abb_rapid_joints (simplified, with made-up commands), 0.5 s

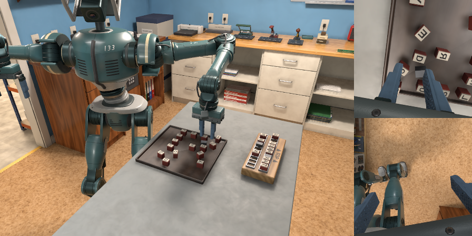R joints 110 85 -84 138 -69 106 -124, 270 -310 1076, 0 0 -100, 0 -100 0, 110. L joints 50 102 -61 118 -88 78 -5, 301 469 945, -1 1 -100, -39 -92 -1, 32. Torso joints 403. Base. Camera 1123 431 1488, -86 -8 -50, -9 100 -1
T_ROB_R: MoveAbsJ [109.7,85.0,-84.0,137.7,-69.3,105.7,-124.3], v10, fine, tool0;
T_ROB_R: g_MoveTo 110.0;
T_ROB_L: MoveAbsJ [50.4,102.3,-61.0,118.1,-88.2,78.5,-5.1], v10, fine, tool0;
T_ROB_L: g_MoveTo 31.9;
Set_torso [403.2];
Set_base [0.0,0.0,0.0];

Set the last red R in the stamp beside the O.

T_ROB_L: MoveAbsJ [48.0,97.1,-61.0,125.0,-93.4,77.7,6.8], v150, fine, tool0;
Set_base [-0.2,0.1,0.0];
